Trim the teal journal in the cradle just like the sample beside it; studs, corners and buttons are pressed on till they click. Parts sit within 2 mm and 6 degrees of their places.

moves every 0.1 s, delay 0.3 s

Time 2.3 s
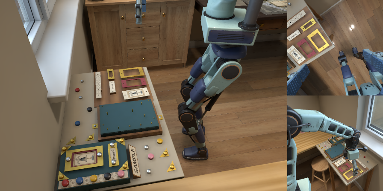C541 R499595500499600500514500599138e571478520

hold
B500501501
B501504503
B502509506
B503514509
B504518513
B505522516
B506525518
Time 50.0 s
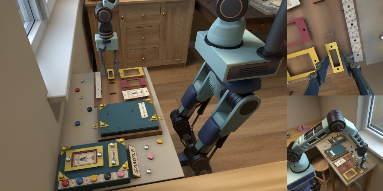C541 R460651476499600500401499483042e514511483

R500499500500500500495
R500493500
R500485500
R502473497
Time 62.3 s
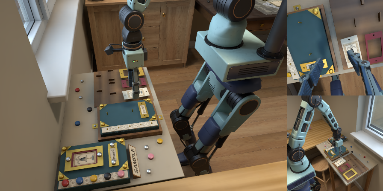C541 R491636425499600499477500597070e533490438

R501519509
R501511502
R500504500
hold
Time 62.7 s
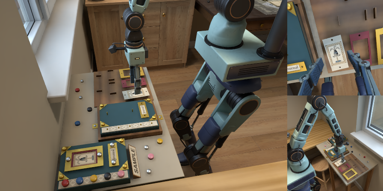C541 R491644438499600499476501597070e527493446

hold
hold
R500503500
R500506500
R500510500
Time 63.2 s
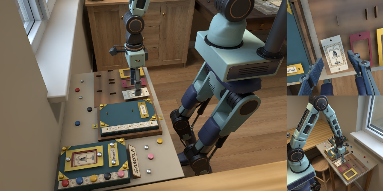C541 R492645438499600500476500597070e525494445

R500513500
R500512500
R500507500
R500503500
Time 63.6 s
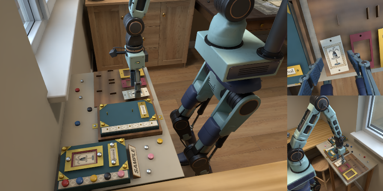C541 R492648438499600500476500597070e523496445

hold
hold
R500500500500500500485
hold
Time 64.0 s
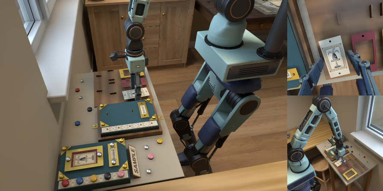C541 R492651438499600500476500597070e520498444

hold
hold
R500499500500500500495
R500495500
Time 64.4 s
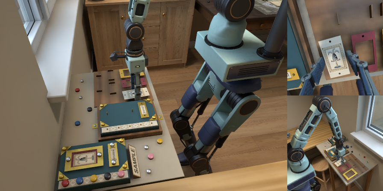C541 R492651438499600500476500597058e520499444

R500488499
R500477499
R499468496
R494470483
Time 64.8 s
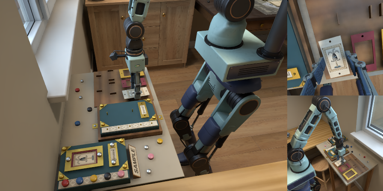C541 R492651438499600500476500597057e521498444

R489477469500502499500
R485488459501503499500
R483496455500503500500
R483501455
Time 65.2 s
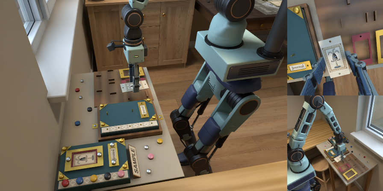C541 R490638433499600500476500597057e530491444

R483501455499502501500
R485503459500503500500
R488506465
R492509477499501501500
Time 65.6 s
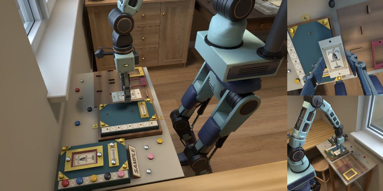C541 R482636414500600500480500598057e529493434

R496509490
R498506498
hold
R500500500
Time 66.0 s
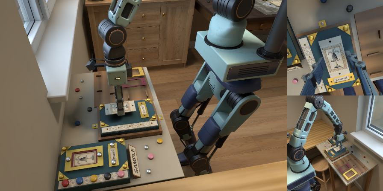C541 R478639401499600500483500599057e526499426

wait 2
R500503500
R500506500500501500500
R500509500
R500510500
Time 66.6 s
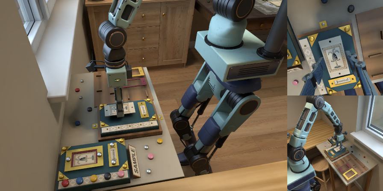C541 R477639401499600500483500599057e525500425

R500509500
R500507500
R500504500
hold
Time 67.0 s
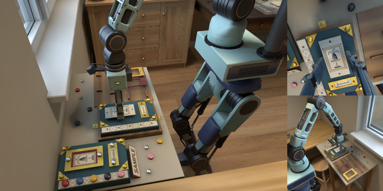C541 R477643401499600500484500599057e524502424

hold
R500502500500500500510
R500502500500500500508
hold
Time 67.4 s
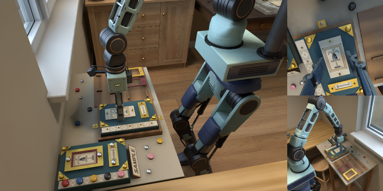C541 R477644401499600500484500599057e523503424

hold
R500498500
R500492501
R502484508
